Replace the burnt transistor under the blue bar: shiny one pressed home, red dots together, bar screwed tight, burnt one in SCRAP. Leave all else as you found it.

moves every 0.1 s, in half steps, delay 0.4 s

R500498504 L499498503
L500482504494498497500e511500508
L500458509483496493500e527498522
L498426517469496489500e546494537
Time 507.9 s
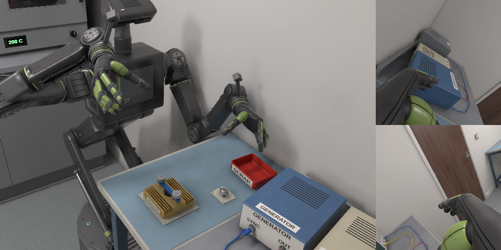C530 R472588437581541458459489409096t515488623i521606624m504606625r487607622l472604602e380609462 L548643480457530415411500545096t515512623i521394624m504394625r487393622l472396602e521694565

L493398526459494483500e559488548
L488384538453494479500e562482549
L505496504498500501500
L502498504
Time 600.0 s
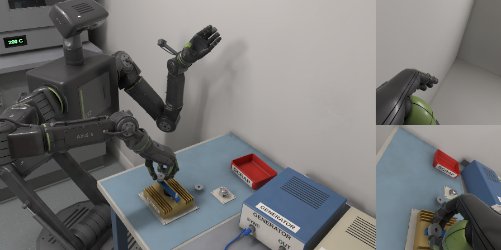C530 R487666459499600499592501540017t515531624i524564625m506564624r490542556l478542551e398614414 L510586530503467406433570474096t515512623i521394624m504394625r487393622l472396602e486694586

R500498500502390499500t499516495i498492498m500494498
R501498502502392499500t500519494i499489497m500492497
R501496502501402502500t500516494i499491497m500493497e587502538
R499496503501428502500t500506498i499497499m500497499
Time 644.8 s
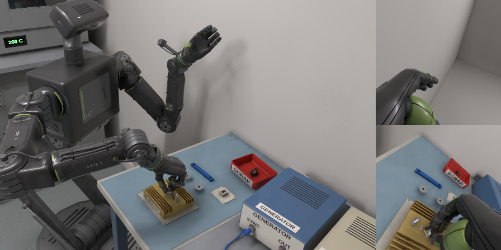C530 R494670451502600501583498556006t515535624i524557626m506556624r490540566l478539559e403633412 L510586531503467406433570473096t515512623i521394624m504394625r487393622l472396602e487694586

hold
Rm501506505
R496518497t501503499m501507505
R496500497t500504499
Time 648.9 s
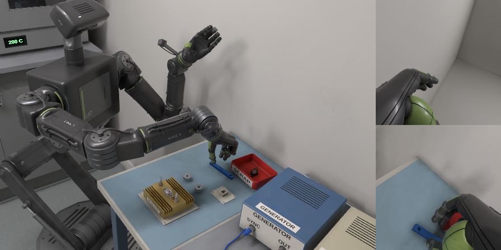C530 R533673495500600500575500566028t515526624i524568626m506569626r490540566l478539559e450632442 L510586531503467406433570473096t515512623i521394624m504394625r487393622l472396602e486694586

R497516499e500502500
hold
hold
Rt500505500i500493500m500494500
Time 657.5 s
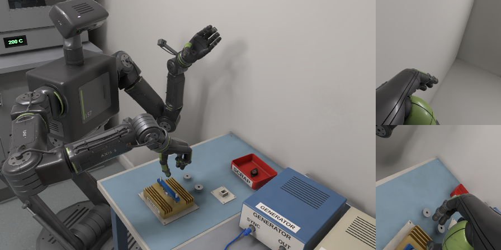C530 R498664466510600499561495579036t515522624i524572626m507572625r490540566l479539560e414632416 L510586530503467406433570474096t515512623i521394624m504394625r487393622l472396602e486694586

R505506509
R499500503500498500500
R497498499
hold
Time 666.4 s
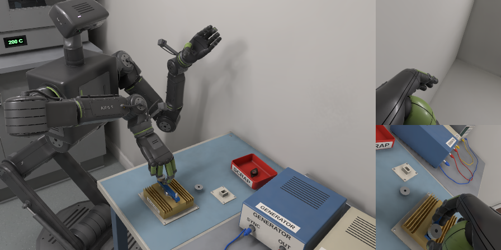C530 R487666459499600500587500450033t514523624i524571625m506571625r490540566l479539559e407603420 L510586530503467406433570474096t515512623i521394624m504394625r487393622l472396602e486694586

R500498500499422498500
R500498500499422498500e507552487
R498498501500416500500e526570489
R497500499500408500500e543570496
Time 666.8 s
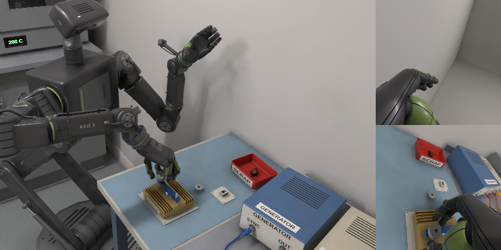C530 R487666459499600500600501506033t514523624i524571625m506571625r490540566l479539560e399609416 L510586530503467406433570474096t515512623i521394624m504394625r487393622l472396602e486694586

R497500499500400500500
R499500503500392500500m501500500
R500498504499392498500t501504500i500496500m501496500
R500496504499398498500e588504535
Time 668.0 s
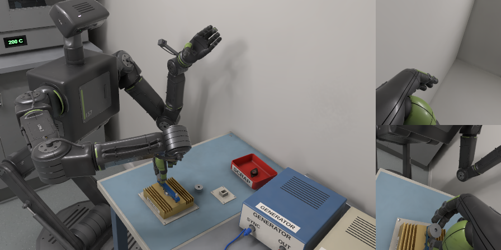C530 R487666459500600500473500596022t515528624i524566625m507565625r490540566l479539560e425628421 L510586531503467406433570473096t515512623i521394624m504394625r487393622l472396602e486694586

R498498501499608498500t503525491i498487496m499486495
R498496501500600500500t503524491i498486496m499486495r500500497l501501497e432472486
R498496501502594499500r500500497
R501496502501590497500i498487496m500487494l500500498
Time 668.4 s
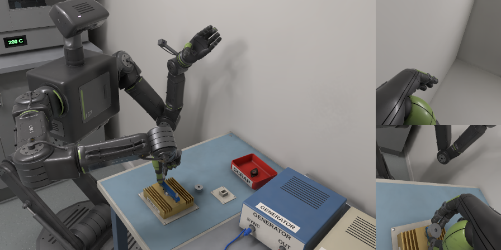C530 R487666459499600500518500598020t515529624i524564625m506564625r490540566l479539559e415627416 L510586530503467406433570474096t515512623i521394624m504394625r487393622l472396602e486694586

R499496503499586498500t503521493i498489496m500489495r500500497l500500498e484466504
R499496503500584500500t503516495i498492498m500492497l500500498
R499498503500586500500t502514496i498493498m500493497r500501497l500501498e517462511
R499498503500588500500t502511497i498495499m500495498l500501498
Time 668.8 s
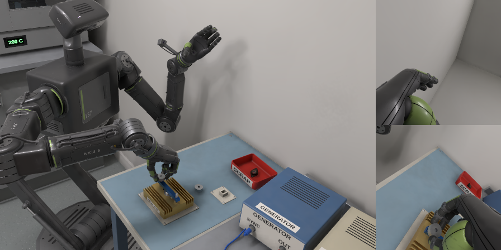C530 R487666459500600500585500553017t515531623i525563625m505562625r490540561l479540555e398621413 L510586530503467406433570474096t515512623i521394624m504394625r487393622l472396602e486694586

R499496503500594500500t502509497e556460525
R499498503500602500500i499495498m500495498r499501499
R501498502500608500500t502509498r499501499l500501499e589458546
R501498502501612502500t502512497i499494498m500494498
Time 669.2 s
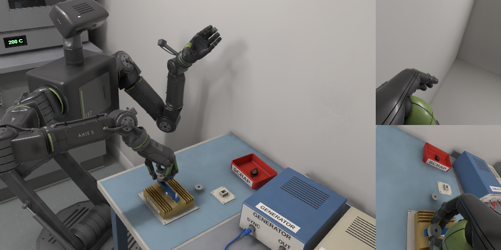C530 R487666459500600500600500494018t515530624i524563625m506562625r491540558l479540553e401613415 L510586530503467406433570474096t515512623i521394624m504394625r487393622l472396602e486694586

R499496503501614502500t503519494i498492497m500492496r500501499e595472561
R499498503500616500500t503522493i498491497m500491496r500502499e587470568
R499498503498610501500i498490497m500490496e572454578
R499496503499602503500e554450578
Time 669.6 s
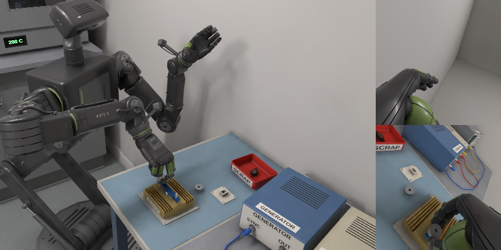C530 R487667459500600500568500427018t515529624i524562625m506562625r490541557l478541551e419605424 L510586530503467406433570473096t515512623i521394624m504394625r487393622l472396602e486694586

R499496503501580502500t502510498i499496499m500495499r500499500e538466559
R499496503502552499500t500499500i500500499m500500499
R498498501502528499500t500497500i500502500m500502499
R498498501t501495500i500504500m500503499
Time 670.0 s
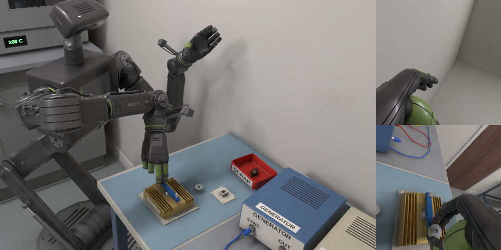C530 R487667459500600499494499400017t514530624i523562625m506562625r490543556l478542551e434597439 L510586530503467406433570473096t515512623i521394624m504394625r487393622l472396602e486694586

Rt501494500i500506500m500507500r500499502l500499502
Rt501496500i500506500m500507500r500499504l500499503
Rm500504500l501497504
R498498501500494500500r500499506l501499505
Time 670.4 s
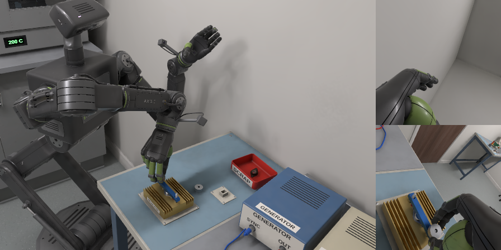C530 R487667459500600500461500408022t513527624i524564625m506564625r490542556l478542551e437595443 L510586530503467406433570473096t515512623i521394624m504394625r487393622l472396602e486694586

R497500499500482500500l500500503
R497498499500458500500r500500504l500500503
R497498499502428499500r500500502e462488475
R497498499502406499500r500500502l501499502
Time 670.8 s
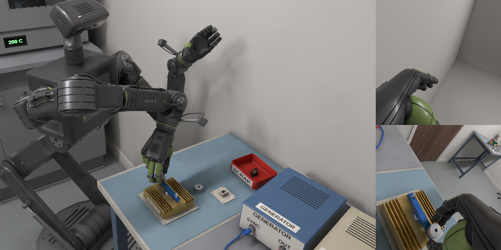C530 R487666459500600500461500408032t514523624i524570625m506571625r490541560l478540554e437595443 L510586531503467406433570473096t515512623i521394624m504394625r487393622l472396602e486694586

R497498499500394500500
R498498501499390498500e423510439
R498498501499388498500l500500501
R496498500500388500500
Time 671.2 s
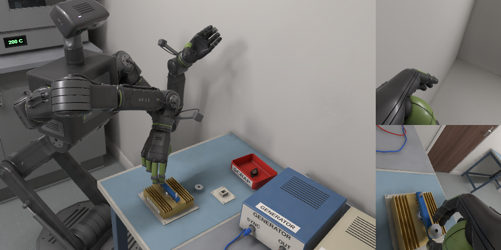C530 R487667459500600500500500400033t514523624i524571625m506571625r490540565l478539558e429594437 L510586531503467406433570474096t515512623i521394624m504394625r487393622l472396602e486694586

R497498499500390500500e409546441
R499498498502398499500
R500498500502410499500
R500498500500418500500
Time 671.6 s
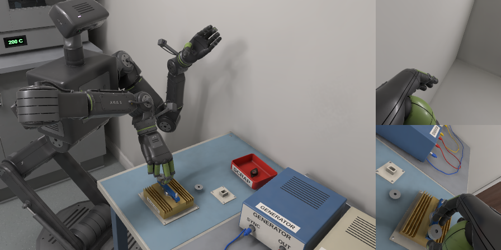C530 R487666459500600500566500424033t514523624i524571625m506571625r490540566l479539559e417596427 L510586531503467406433570474096t515512623i521394624m504394625r487393622l472396602e486694586

R500498500499422498500
R500498500502422499500
R498498501500422500500e506558486
R498498501499416498500e525576487
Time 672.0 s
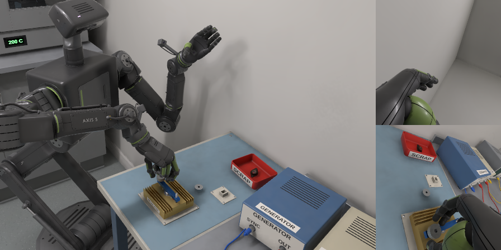C530 R487666459499600500600501498033t514523624i524571625m506571625r490540566l479539560e399607416 L510586530503467406433570474096t515512623i521394624m504394625r487393622l472396602e486694586

R497500499500410500500e542576494
R499500498500402500500
R498500501500394500500
R500496504499390498500t501504501i500497501m500496501
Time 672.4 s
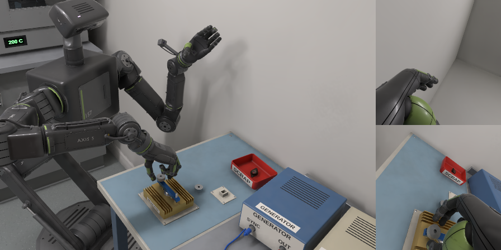C530 R487666459500600500589500546033t514523624i524571625m506571625r490540566l479539560e398615414 L510586530503467406433570474096t515512623i521394624m504394625r487393622l472396602e486694586

R500496504499396498500e588502535
R499498503500416500500i500496500m500495500
R498498501500442500500t500505500i500494500m500495500
R498498501t500506499i500496499m500496499
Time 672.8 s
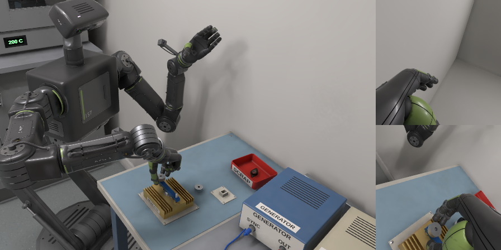C530 R487666459499600500537500593033t514523624i524571625m506571625r490540566l479539560e410627415 L510586530503467406433570474096t515512623i521394624m504394625r487393622l472396602e486694586

R498498501497504499500t500504500i500497500m500497500
R498498501497534499500t500508498i500496499m500496499l500500499
R498498501498566501500t501518494i499491497m500492496r500500497l501500497e443492473
R497498499500590500500t503522492i498489496m499490495
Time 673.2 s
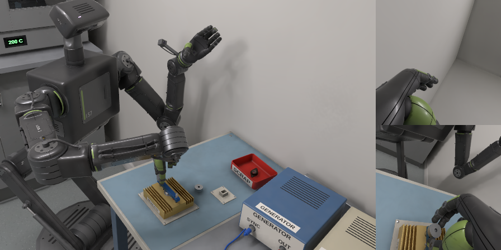C530 R487666459500600501474499597022t515528625i524565626m506565626r490540566l479539560e425628421 L510586531503467406433570473096t515512623i521394624m504394625r487393622l472396602e486694586

R497498499500604500500t503517494i498492497m499492496r500500497
R498498501499608498500t503515495r500500497l501500497
R499496503501600497500t503516495e429470485
R499496503501592497500t503519493i498489497m500491496r500500497
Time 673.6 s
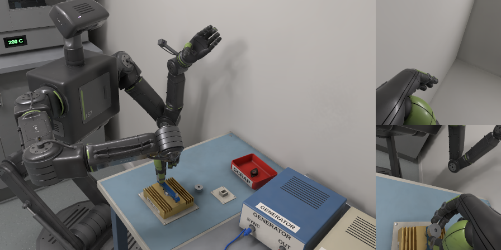C530 R487666459500600500498500600018t514530624i524564625m506563625r490540565l479539559e419627418 L510586530503467406433570474096t515512623i521394624m504394625r487393622l472396602e486694586

R499496503500588500500t503522492m500490496r500500497l500500498
R501496502500586500500i498488496l500500498
R501496502502586499500r500501497l500501498e499466507
R501496502502588499500t502521493i499489497
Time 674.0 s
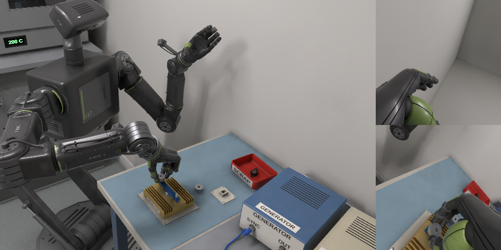C530 R487667459500600500567501574017t515531624i524564625m505563624r490540561l479539555e403624413 L510586530503467406433570474096t515512623i521394624m504394625r487393622l472396602e486694586

R501496502500588500500t502520493i499490497m500492497l500501499e533458516
R501498502498592501500t502519494r499501499l500501499
R501498502498602501500t502517494i498492497m500493497
R501498502500610500500t502515496i499493498m500494498r499501499l500501499e589458546
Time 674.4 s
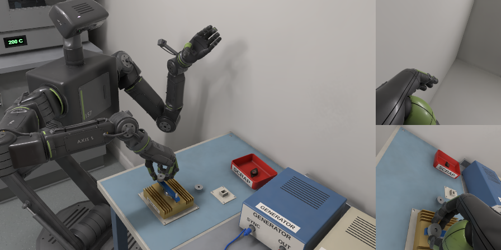C530 R487667459500600500598500519017t515531624i523564625m506562624r491540558l479539553e398617413 L510586530503467406433570474096t515512623i521394624m504394625r487393622l472396602e486694586

R501498502500612500500t502514496r500502499
R501496502498614501500t503515496
R501498502499614503500l500501500e590472568
R499498503499610503500t504514496i499495499e572452578
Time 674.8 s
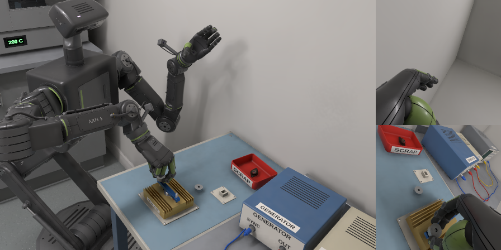C530 R487667459500600500588501453017t515531624i524563625m506563625r490541557l479541552e409609418 L510586530503467406433570473096t515512623i521394624m504394625r487393622l472396602e486694586

R498498501499604503500t504513496m500495498e556448577
R498498501500584500500t502507498i499498499m500497499e539462563
R498498501500556500500t499500500i500499500m500499500l500499500
Rt499497500i500502500m500502500
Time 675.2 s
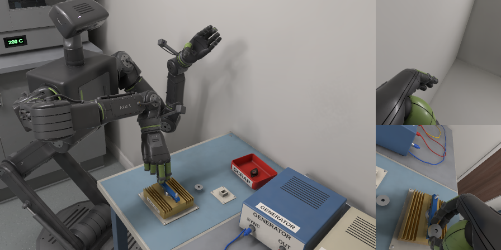C530 R487667459500600500515500401018t513530624i524562625m506563625r490543556l478542551e431600434 L510586530503467406433570473096t515512623i521394624m504394625r487393622l472396602e486694586

R498498501503494501500t500496500i500504500m500504500
R499498503503462501500t501494500i500507500m500507500r500499502l500500501
R498498501500432500500t502495500m500506500r500500504l501499503
R496498500500410500500r500499504e450492461
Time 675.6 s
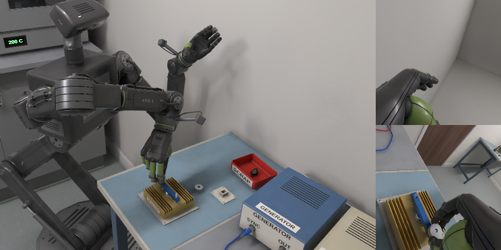C530 R487667459501600499464499407020t513529624i524564625m506564625r490543556l478542551e437595443 L510586531503467406433570473096t515512623i521394624m504394625r487393622l472396602e486694586

R496498500500396500500t501499500r500498507l501498506
R497498499500388500500l500500504e421508439
R498498501500388500500l500500503
R498498501500388500500r500500502l500500502
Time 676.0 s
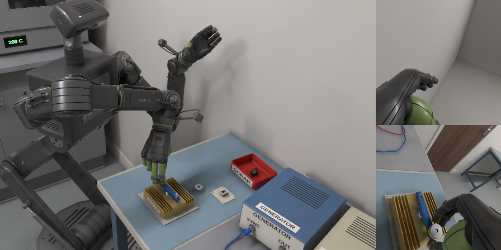C530 R487667459500600500498500400032t514523624i524570625m506570625r490543559l478541553e430594437 L510586531503467406433570473096t515512623i521394624m504394625r487393622l472396602e486694586

R497498499502390499500r500500502l501499502e410546443
R497498499502398499500l500500501
R499498498501408497500l500500501
R499498498501416497500l500500501
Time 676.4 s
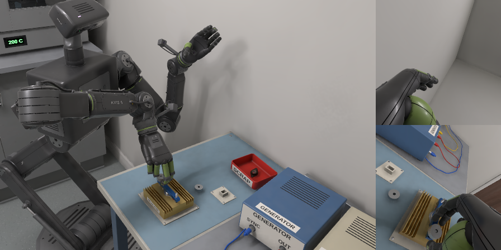C530 R487667459499600500564500423033t514522624i524571625m506571625r490540564l478540557e417596427 L510586531503467406433570474096t515512623i521394624m504394625r487393622l472396602e486694586

R500498500500420500500e474528484
R500498500500422500500e491538487
R500498500500422500500e505560484
R499500498500418500500e522574486
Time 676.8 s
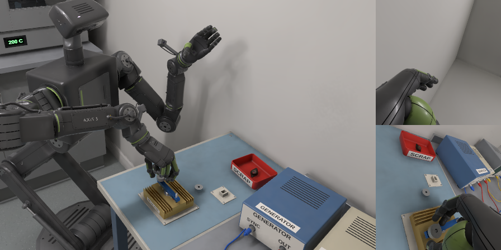C530 R487667459500600500600500496033t514522624i524571625m506571625r490540566l478539559e399608416 L510586530503467406433570474096t515512623i521394624m504394625r487393622l472396602e486694586

R500500500499410498500e542574494
R498500501499402498500
R499498503500394500500
R499496503500392500500t501505500i500495500m501495500
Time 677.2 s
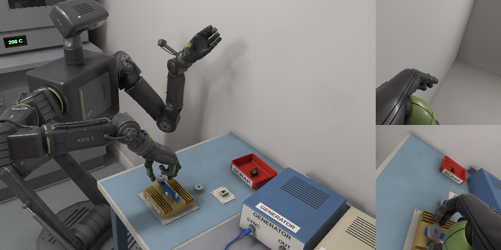C530 R487666459499600500586500551033t514522624i524571625m506571625r490540566l478539560e400619413 L510586530503467406433570474096t515512623i521394624m504394625r487393622l472396602e486694586

R500496504499396498500e586502534
R499498503499412498500m500495500
R499498503498440501500t500504500i499496500m500495500
R498496501498466501500t500504500
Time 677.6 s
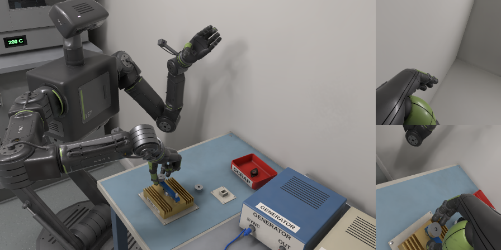C530 R487667459500600501529500596033t514523624i524571625m506571625r490540566l478539560e414628416 L510586530503467406433570474096t515512623i521394624m504394625r487393622l472396602e486694586

Rt500501500i499499500m500499500
Rt501510497i499495498m500496498r500500498l501500498
Rt502520493i499490496m499491495r500500497
Rt502524491i499487496m499488495l501500497
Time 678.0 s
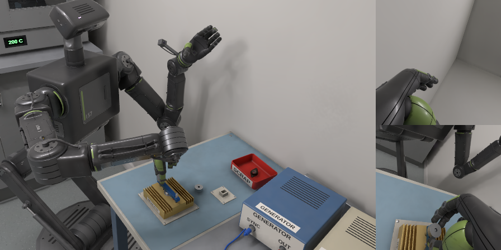C530 R487666459500600501474499597022t515528624i524565625m506565625r490540566l478539560e426627422 L510586531503467406433570473096t515512623i521394624m504394625r487393622l472396602e487694585

Rt502524491m499488495r500500497l501500497
Rt502524491i498486496m500488495r500500497
R496498502500508500500m500488495r500500497l500500498
R496498502500522500500t502522492i498487496m500489496r500500497l500500498
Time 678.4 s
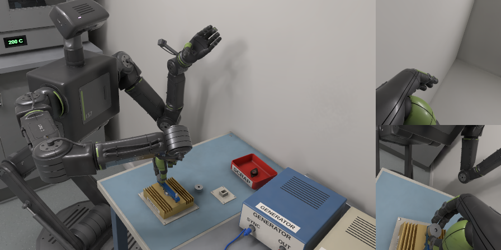C530 R487666459500600500471500596018t516531624i523564625m506564625r490540565l479539558e426627422 L510586531503467406433570473096t515512623i521394624m504394625r487393622l472396602e487694585

R498498501500548500500t502521492i498489496m500490496l500500498
R498498501499576498500t502518494i498491497m500491497r500500497l500501498e432496468
R497498499499598498500t502516495i498492498m500492497l500501498
R497498499500608500500t502514496i498493498m500493497r500501498l500501498
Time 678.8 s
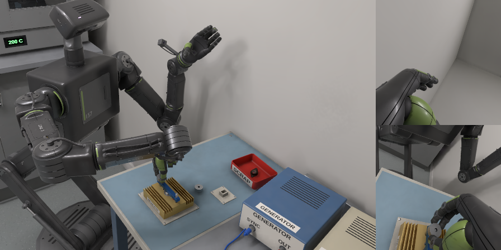C530 R487667459500600500474500596017t515531624i524563625m506563624r490540561l479539555e425627421 L510586530503467406433570474096t515512623i521394624m504394625r487393622l472396602e487694585

R498500501500606500500t502513496e422476480
R498498501500596500500t502512497m500493498r499501499l500501499
R498498501501590497500t502513496m499493498r499501499e453466495
R498498501501588497500t502515495m499492497l500501499
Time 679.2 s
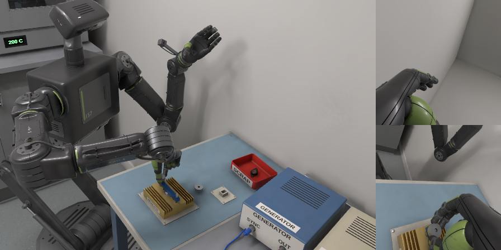C530 R487666459500600499524501597017t514531624i524563625m506563625r491540558l479540553e413627416 L510586530503467406433570474096t515512623i521394624m504394625r487393622l472396602e486694586

R498498501500586500500m499493497r500501499
R501498502501586502500t502514496r500502499
R501498502500586500500t502514496i499492498e525462514
R501498502500590500500t502516495i499491497m500493497
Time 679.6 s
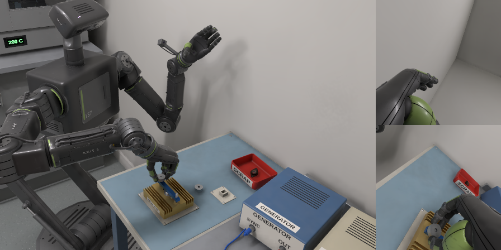C530 R487667459500600500587500550018t515530624i524564625m506563625r490541557l478541551e398620413 L510586530503467406433570474096t515512623i521394624m504394625r487393622l472396602e486694586

R499498503500596500500t502517495e562458529
R499498503500604500500
R501498502500610500500e594460550
R501498502500614500500
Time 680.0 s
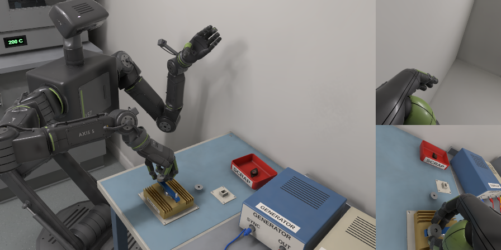C530 R487667459500600500600500497018t515530624i524563625m506563625r490543556l478542551e400615414 L510586530503467406433570474096t515512623i521394624m504394625r487393622l472396602e486694586

R501498502498614501500e596476563
R499498503501614502500e582466572
R499498503501606502500e564452575
R498498501501596502500t503514496i499494499m500494498e549452573
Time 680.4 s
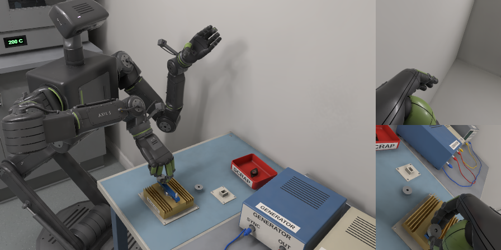C530 R487667459500600500564500423018t514530624i524562625m506562625r490543556l478542551e420605425 L510586530503467406433570473096t515512623i521394624m504394625r487393622l472396602e486694586

R498498501500572500500t501505499i500498500m500498500
R498498501500544500500t500499500i500501500m500501500e518492527
R498498501503512501500t500497500i500503499m500503499
R498498501502484499500t500495500i500505499m500504499
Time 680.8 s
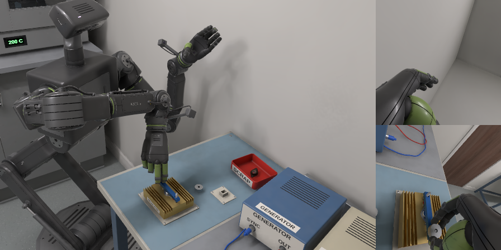C530 R487667459500600500498500400017t514530624i524562625m506563625r490543556l478542551e432599436 L510586530503467406433569473096t515512623i521394624m504394625r487393622l472396602e486694586

R498498501500448500500t501494500i500507500m500506500r500499502l500499501
R498498501500420500500i500505501r500498506l500498505
R498498501500402500500t501498500r500498504l500498504e443494455
R497498499502392499500r500497504l501499506
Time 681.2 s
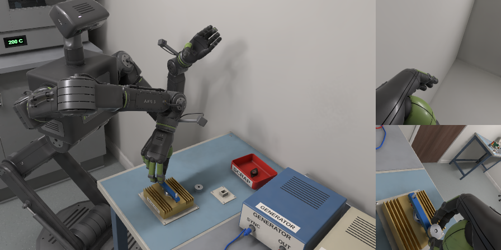C530 R487667459500600500465500406022t513528624i524565625m506565625r490543556l478542551e436595442 L510586531503467406433570473096t515512623i521394624m504394625r487393622l472396602e486694586

R497498499500388500500r500499505e417514435
R497498499499388498500l501500504
R498498501500390500500e409538437
R497500499502392499500r500500502
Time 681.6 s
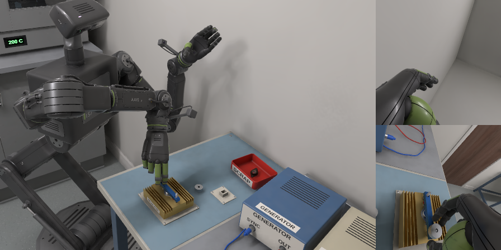C530 R487667459500600500515500401033t514523624i524571625m506570625r490541560l478540554e429594436 L510586531503467406433570473096t515512623i521394624m504394625r487393622l472396602e486694586

R497498499502402499500r500500501
R497498499502412499500e445536472
R500498500501418497500
R500498500499422498500
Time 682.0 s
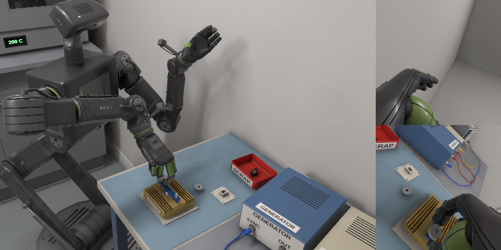C530 R487667459499600500588501453033t514523624i524571625m506570625r490540565l479539559e406602420 L510586530503467406433570474096t515512623i521394624m504394625r487393622l472396602e486694586

R500498500500422500500e496552484
R500498500500420500500e512566485
R499500498500414500500e530578489
R500500500499408498500e546564498
